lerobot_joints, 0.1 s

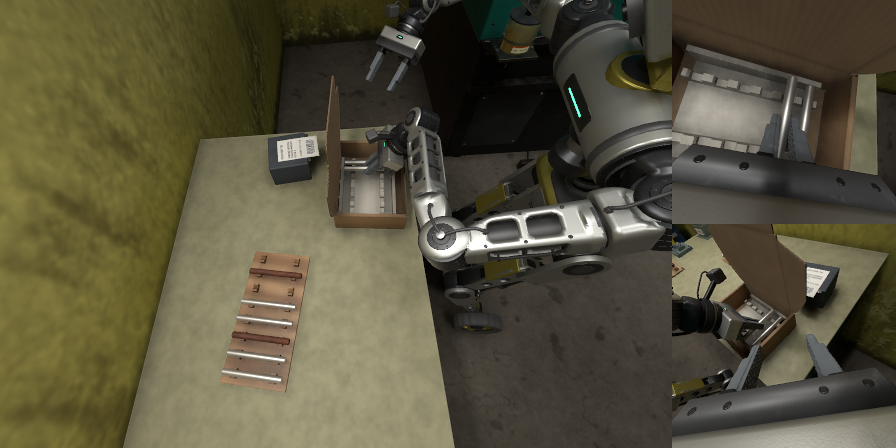R joints 76 82 -76 117 -69 43 -29, 454 -234 181, 46 64 -62, 81 -59 0, 60. L joints 66 7 -84 95 -146 89 89, 475 -58 43, 55 -5 -83, 4 -100 8, 13. Torso joints 385. Base. Camera 462 485 723, 11 -47 -88, -99 -10 -7
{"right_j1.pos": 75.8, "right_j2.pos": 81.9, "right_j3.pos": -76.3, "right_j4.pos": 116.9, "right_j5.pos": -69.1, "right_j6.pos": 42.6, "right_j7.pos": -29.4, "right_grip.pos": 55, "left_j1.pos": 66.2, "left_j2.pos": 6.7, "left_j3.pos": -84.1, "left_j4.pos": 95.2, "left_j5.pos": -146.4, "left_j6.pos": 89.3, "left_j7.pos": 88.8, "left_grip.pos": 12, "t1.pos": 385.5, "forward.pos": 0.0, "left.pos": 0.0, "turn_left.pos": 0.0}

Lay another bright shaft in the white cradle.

{"right_j1.pos": 75.8, "right_j2.pos": 81.9, "right_j3.pos": -76.3, "right_j4.pos": 116.9, "right_j5.pos": -69.1, "right_j6.pos": 42.6, "right_j7.pos": -29.4, "right_grip.pos": 55, "left_j1.pos": 65.5, "left_j2.pos": 6.7, "left_j3.pos": -84.8, "left_j4.pos": 94.6, "left_j5.pos": -147.3, "left_j6.pos": 88.3, "left_j7.pos": 89.0, "left_grip.pos": 0, "t1.pos": 385.5, "forward.pos": -0.2, "left.pos": 0.0, "turn_left.pos": 0.0}
